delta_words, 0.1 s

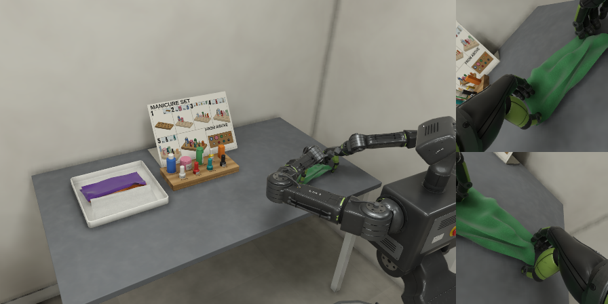R 530 950 1483, -4 100 6, -53 -7 85, 57, tips 15 15 124, 21 92 124, 4 81 126, -13 80 122, -28 83 111. L 359 951 1370, -1 100 1, 39 2 -92, 43, tips 15 -18 124, 21 -77 125, 4 -77 125, -12 -77 121, -28 -80 109. Base. Camera 967, 2 51 86, 100 -5 0

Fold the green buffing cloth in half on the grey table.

R left 2 down 1 away 3 tipaway 0 open 15t500489499i500500501m500504500r500507499l500506499 L right 1 down 1 near 2 open 9t500509501i500500500m500499500r500500500l500500500 B500500500
